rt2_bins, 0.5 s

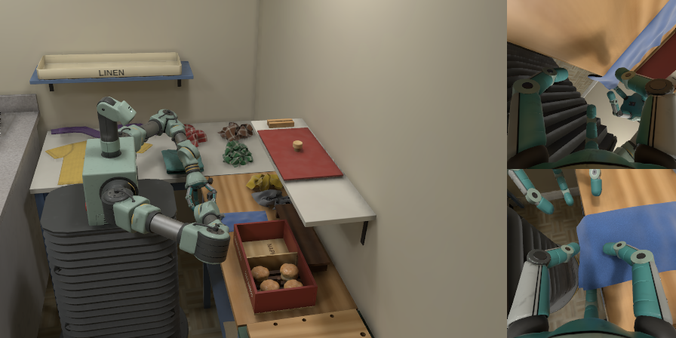R 368 -35 16, 15 70 -69, 77 -52 -36, 41, tips 0 -29 147, 25 14 146, -25 14 147. L 355 86 15, 15 -70 -70, 92 -16 36, 79, tips 0 48 147, 41 -24 146, -41 -24 146. Base. Camera 127 -1621 1156, 22 85 -49, 97 -22 4

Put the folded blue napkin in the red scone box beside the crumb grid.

0 126 124 132 128 128 128 205 128 132 127 125 127 127 130 127 127 128 128 128 128 128 128 113 128 128 128 128 128 128 128 128 128 128 128 128
